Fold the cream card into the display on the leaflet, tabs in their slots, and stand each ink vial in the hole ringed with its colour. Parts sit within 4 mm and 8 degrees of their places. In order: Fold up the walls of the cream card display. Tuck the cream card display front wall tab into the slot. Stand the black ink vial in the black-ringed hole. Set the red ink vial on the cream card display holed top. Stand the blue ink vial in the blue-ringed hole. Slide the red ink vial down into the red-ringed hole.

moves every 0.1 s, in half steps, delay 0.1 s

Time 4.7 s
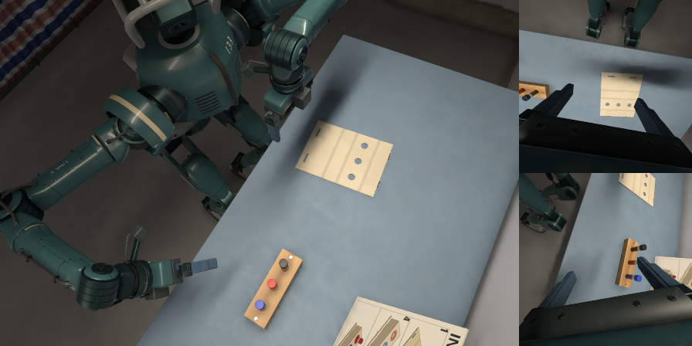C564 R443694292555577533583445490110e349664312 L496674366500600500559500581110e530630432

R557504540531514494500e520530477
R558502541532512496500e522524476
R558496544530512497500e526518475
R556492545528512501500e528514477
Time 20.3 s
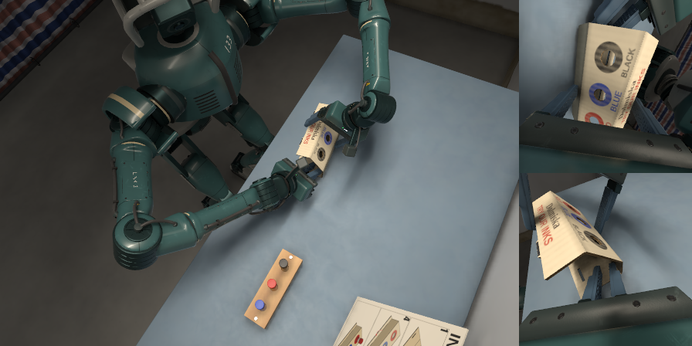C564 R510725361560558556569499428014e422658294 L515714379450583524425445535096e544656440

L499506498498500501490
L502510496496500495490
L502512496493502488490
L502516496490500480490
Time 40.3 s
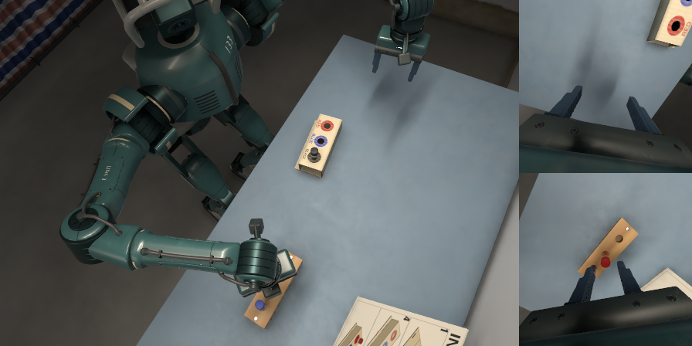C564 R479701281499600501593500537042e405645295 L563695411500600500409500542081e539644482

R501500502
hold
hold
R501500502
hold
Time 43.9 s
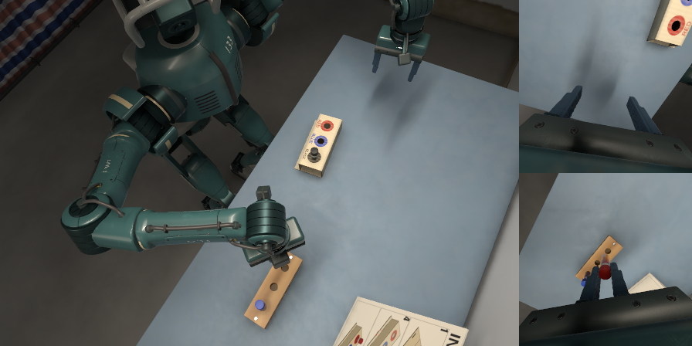C564 R486690299499600500593501537019e412637299 L563695411500600500409500542081e539644482

R538500604e544480519
R538500604e550478523
R537500602e553478528
R537500602e557480532
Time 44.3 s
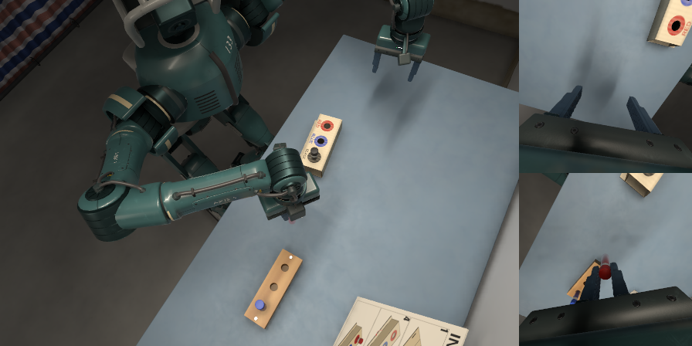C564 R494691321499600500593501537019e423632304 L563695411500600500409500542081e539644482

R538500604e559482538
R538500604e561482542
R537500602e562484546
R537500602e561486552
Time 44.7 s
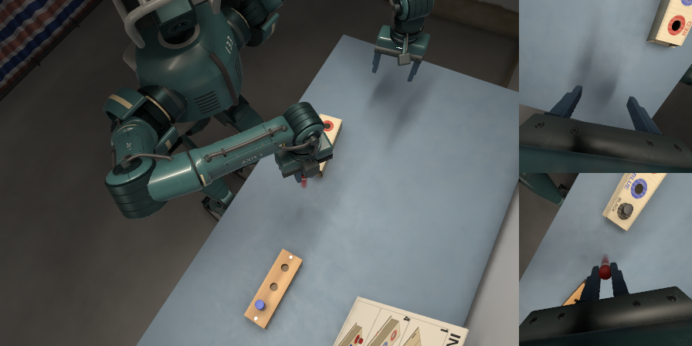C564 R502690344499600499593501537019e437628313 L563695411500600500409500542081e539644482

R537502602e562490556
R538500604e560492560
R537500602e559494566
R537500602e556498571
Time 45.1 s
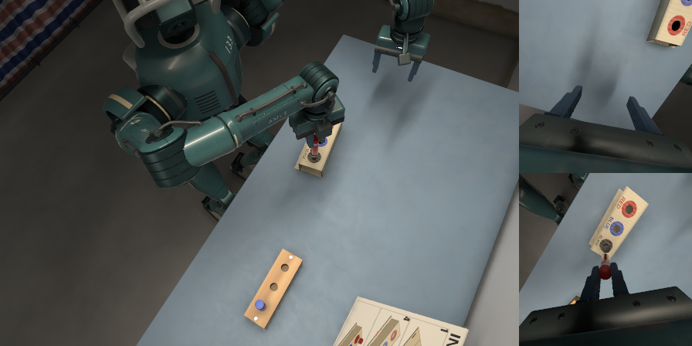C564 R511691366499600499593501537019e450627327 L563695411500600500409500542081e539644482

R537504600e553504570
R531522584e546512561
R521540562e537518542
R511546532e523518520
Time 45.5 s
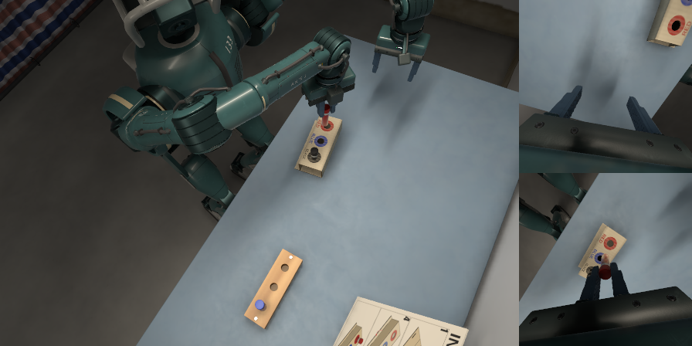C564 R518694385499600499593501537019e461629340 L563695411500600500409500542081e539644482

R504538509
R500522500
hold
hold
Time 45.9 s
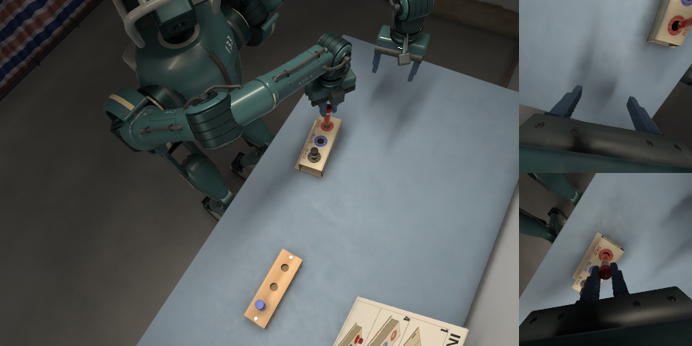C564 R519701388499600500593501537019e462631340 L563695411500600500409500542081e539644482

hold
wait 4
R502506496
R502514493
R502518496
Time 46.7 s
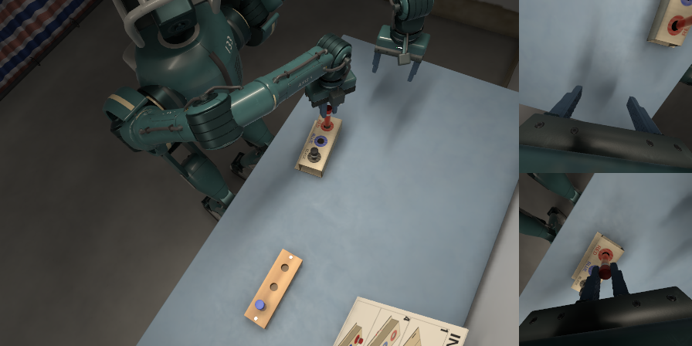C564 R519702387499600500593501537019e463632340 L563695411500600500409500542081e539644482

R500520500
R498534501
R498552501
R500562497
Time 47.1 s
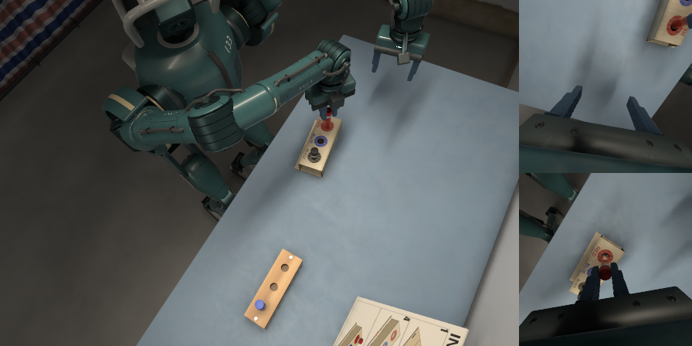C564 R519706388500600500593500537020e464633340 L563695411500600500409500542081e539644482

R502556496498500501522
R501546494498500501500
hold
hold
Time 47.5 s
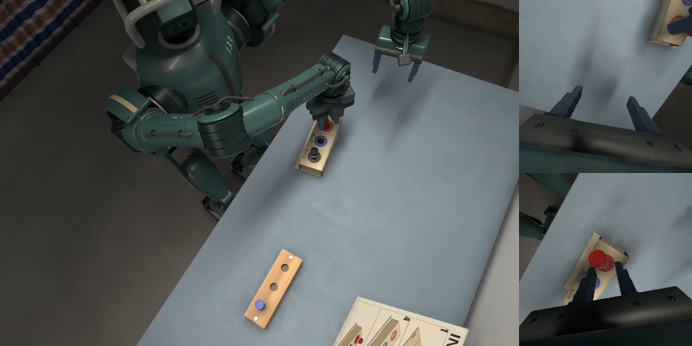C564 R519714387499600500593501537042e466637339 L563695411500600500409500542081e539645482

hold
R500500500
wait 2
R498454497e487474502
R494412489e473458498
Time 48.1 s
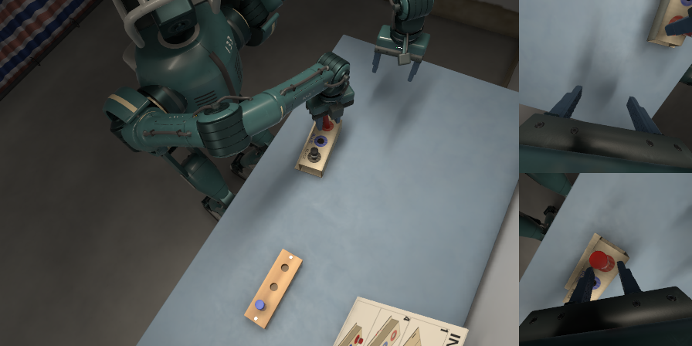C564 R519713387499600500593501537042e464635339 L563695411500600500409500542081e539644482

R484418459e460462470
R472452426e450476443
R464478405e443488428
R460492397e439496426
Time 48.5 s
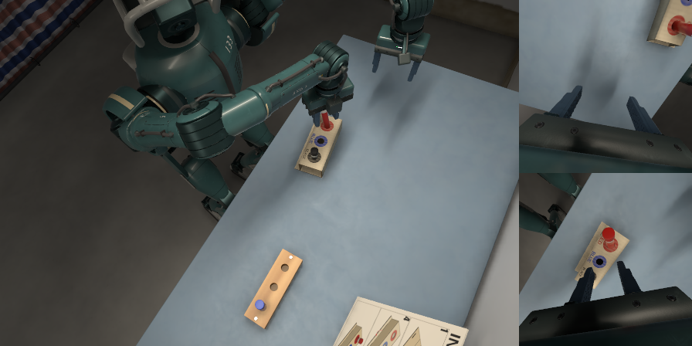C564 R515698376500600500593500537042e454629329 L563695411500600500409500542081e539644482

R459496396e437500430
R459498396e435504434
R459498396e434508439
R459498396e434510445
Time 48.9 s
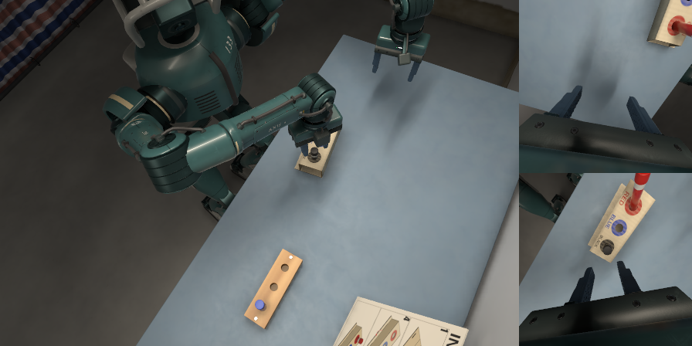C564 R506697354500600500593500537042e440630314 L563695411500600500409500542081e539644482

R460496397e433512450
R460498397e434516455
R459498396e434518462
R459498396e435520466
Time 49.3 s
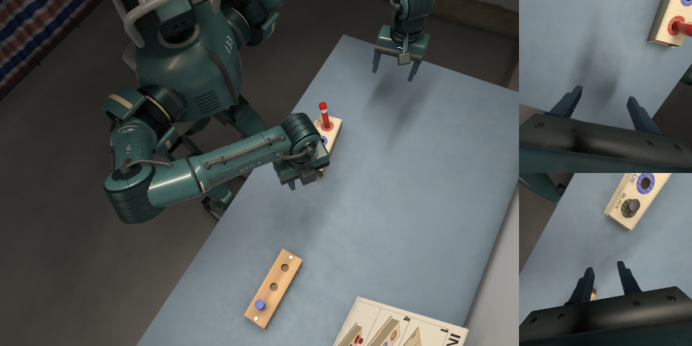C564 R497696331500600500593500537042e425633304 L563695411500600500409500542081e539644482

R460496397e440520470
R460498397e444520475
R459498396e447522480
R459498396e451524482
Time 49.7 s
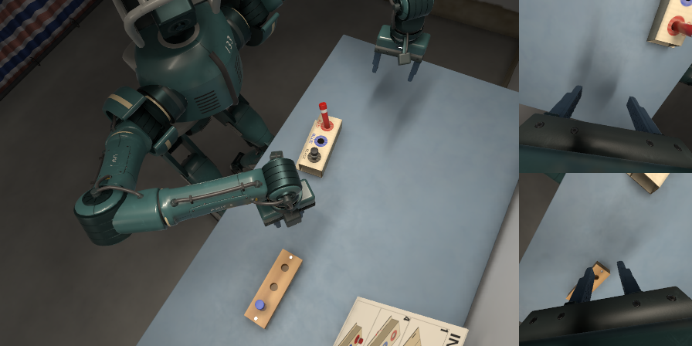C564 R488696309499600500593500537042e412638299 L563695411500600500409500542081e539645482

R460498397e456520485
R460500400e464518489
R462508403e470520490
R464516409e476522491
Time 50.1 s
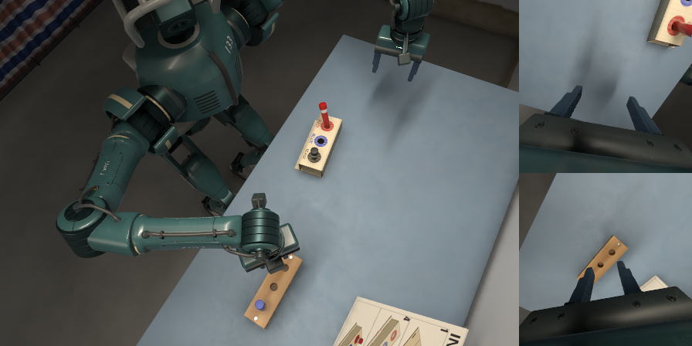C564 R479696287500600501593500537042e404642296 L563695411500600500409500542081e539644482

R468528417e481524492
R472532429e488518494
R483522458e496512495
hold
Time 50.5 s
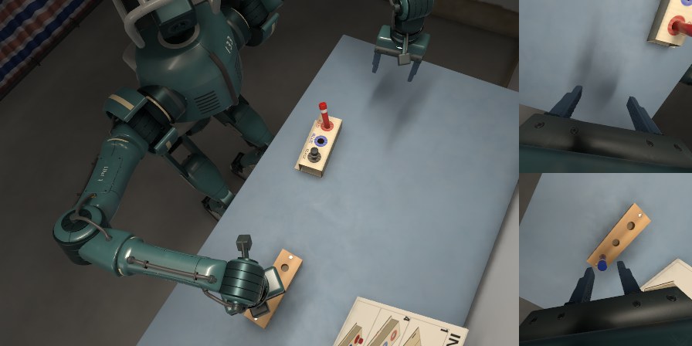C564 R473701271499600501593500537042e402646294 L563695411500600500409500542081e539644482

hold
hold
hold
R500500500
R500512500
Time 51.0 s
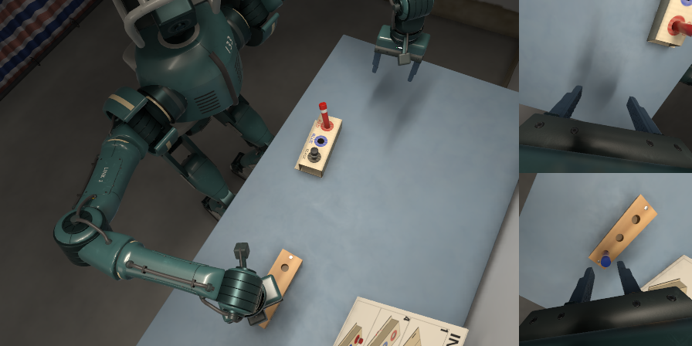C564 R472702270499600500593501537042e402647294 L563695411500600500409500542081e539644482

R500536500
R500548500
R500544500
R500528500
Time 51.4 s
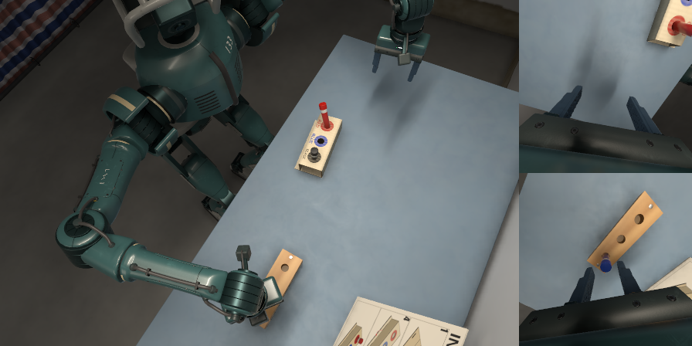C564 R472709270499600500593501537042e402650293 L563695411500600500409500542081e539644482

R500512500
hold
R501500502499500498471
hold
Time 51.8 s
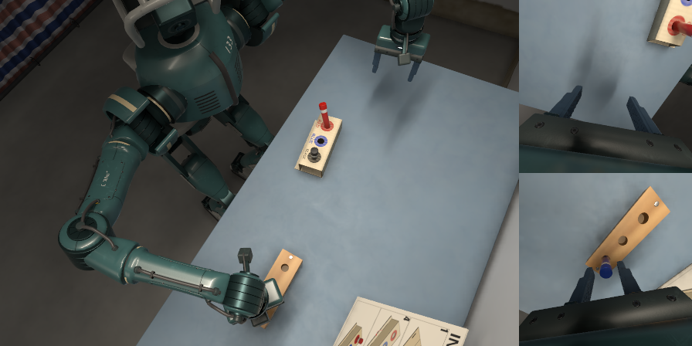C564 R472711270499600500593501537042e401650293 L563695411500600500409500542081e539644482

R500502500
hold
hold
hold
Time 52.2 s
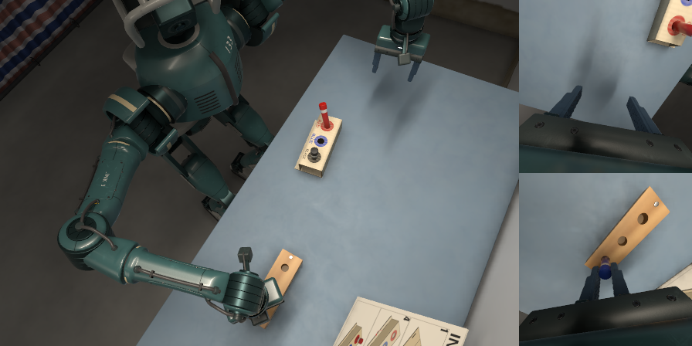C564 R473712270500600500593500537019e401650293 L563695411500600500409500542081e539644482

hold
R499500498500500500493
hold
R500500500
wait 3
R500474500
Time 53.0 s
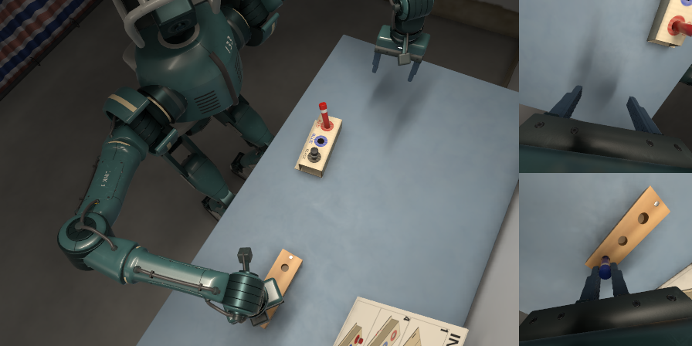C564 R472712270500600500593500537019e401651293 L563695411500600500409500542081e539644482

R501444502e503476508
R503416508e506464511
R506408518e507464512
R519426548e514466512
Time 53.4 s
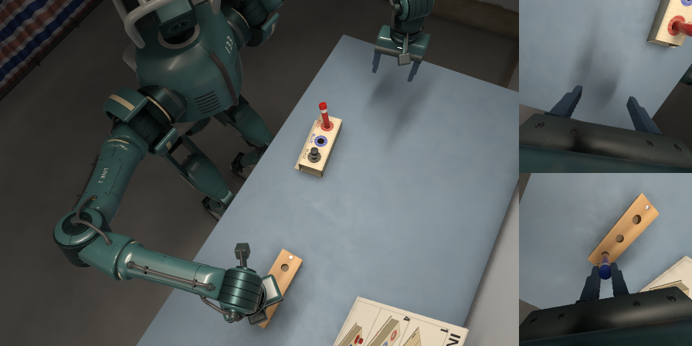C564 R473698271500600500593500537019e402644295 L563695411500600500409500542081e539644482

R530454577
R539480596
R538496601
R540500603e532478513
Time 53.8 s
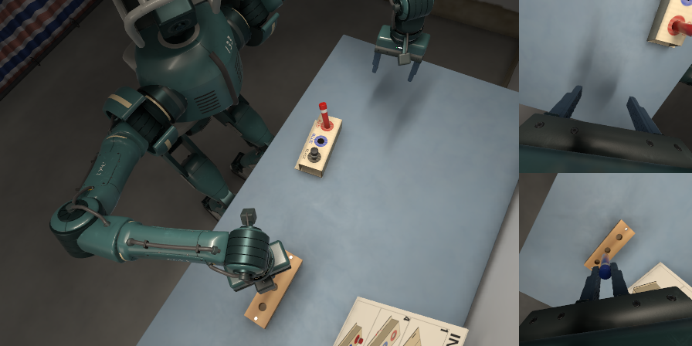C564 R480690288500600499593501537019e406640297 L563695411500600500409500542081e539644482

R540500603e538474517
R540500603e543476518
R538500601503500500500e547478520
R538500601e552478523
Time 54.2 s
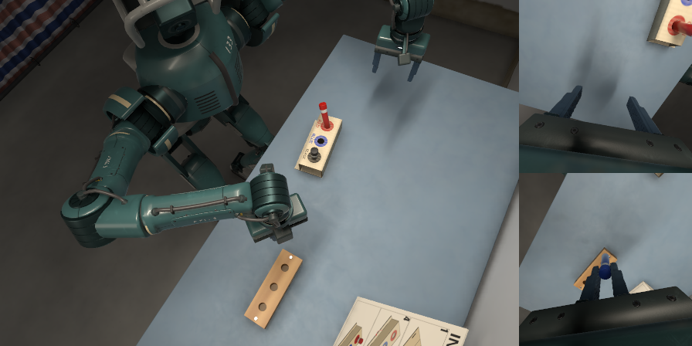C564 R488690310499600499593501537019e415634301 L563695411500600500409500542081e539644482

R540500603e555478526
R540500603e558478531
R540502603e560480537
R540500603e561482542
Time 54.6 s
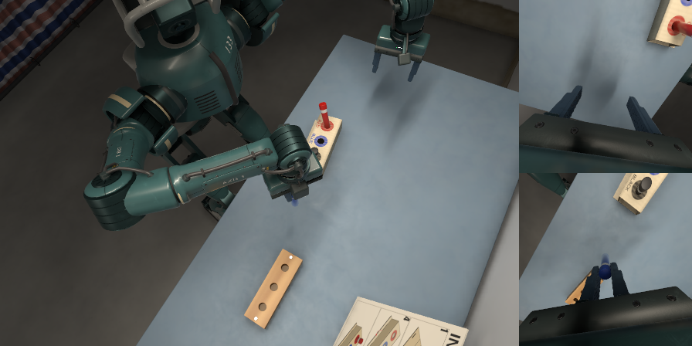C564 R496690332499600500593501537019e428629308 L563695411500600500409500542081e539644482

R538500601e564484545
R540500603e563486550
R540500603e563488558
R540500603e563492560
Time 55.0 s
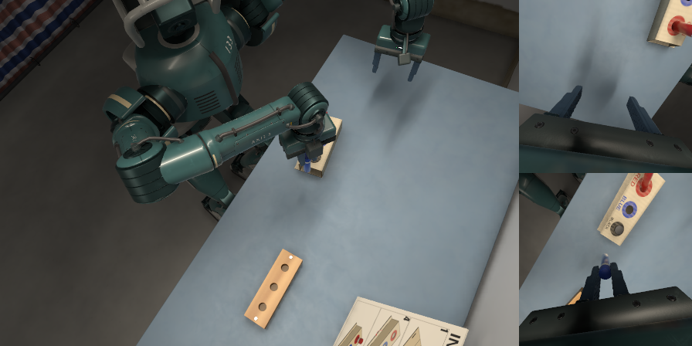C564 R505690354499600500593501537019e442626320 L563695411500600500409500542081e539645482

R538504597e558496561
R531524582e551504552
R522542559
R513546530
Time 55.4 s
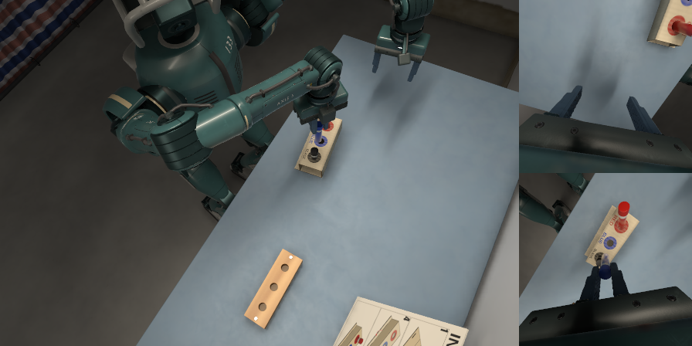C564 R512694373499600499593501537019e454627331 L563695411500600500409500542081e539644482

R504538509
R500522500
hold
hold
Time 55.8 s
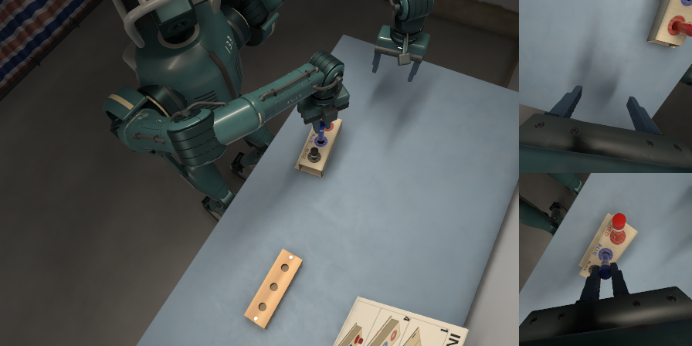C564 R513700376500600500593501537019e456629331 L563695411500600500409500542081e539644482

hold
R500506500
R500512497
R500518497
R500520500
